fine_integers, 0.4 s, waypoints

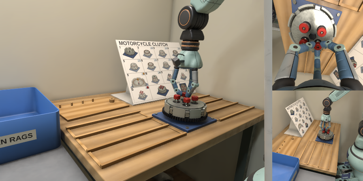R 305 3 89, -1 0 -100, 99 -14 -1, 14, tips 0 -15 146, 14 8 146, -13 6 145. Base. Camera -197 486 258, 85 -47 -24, -48 -88 4
30544,318,8919,-23732,-20521,51,1448,0,-1533,14567,1405,780,14576,-1297,605,14548,0,0,0

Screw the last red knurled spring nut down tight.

30599,474,9050,-30272,-8194,51,0,0,169,13656,-798,-615,13076,999,-192,13249,-34,-92,-7
